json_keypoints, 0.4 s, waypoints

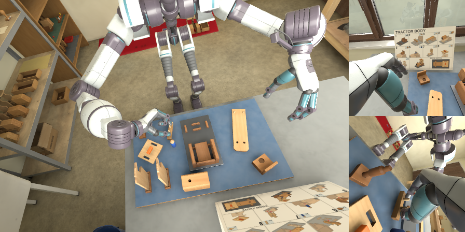R 696 -129 62, 14 60 -79, -95 30 6, 18, tips 21 30 153, 23 81 154, 9 54 90. L 784 289 210, 14 -40 -91, -93 -36 1, 92, tips 21 -2 153, 30 -114 155, 6 -114 154. Base. Camera 1094 -40 771, -54 -6 -84, 15 97 -17
{"right": {"points": [679.7, -201.4, 156.8, 714.1, -135.0, 61.1, 678.3, -123.8, 63.3], "thumb": [20.9, 29.6, 153.2], "index": [23.0, 81.2, 154.4], "middle": [8.9, 54.0, 89.7]}, "left": {"points": [767.5, 336.8, 318.3, 732.2, 269.2, 210.2, 836.7, 309.1, 208.9], "thumb": [21.5, -1.6, 153.5], "index": [29.8, -114.0, 154.9], "middle": [5.9, -113.8, 154.5]}, "base": [0.0, 0.0, 0.000]}

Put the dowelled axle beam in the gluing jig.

{"right": {"points": [662.1, -176.5, 191.0, 705.8, -117.0, 95.7, 686.8, -104.9, 97.2], "thumb": [21.9, 34.6, 152.2], "index": [24.0, 76.2, 153.5], "middle": [9.0, 53.9, 83.7]}, "left": {"points": [766.9, 336.8, 319.5, 731.5, 269.1, 211.3, 836.1, 309.1, 210.0], "thumb": [21.6, -2.2, 153.5], "index": [29.8, -113.4, 154.9], "middle": [6.0, -113.5, 154.5]}, "base": [0.7, -0.5, 0.001]}
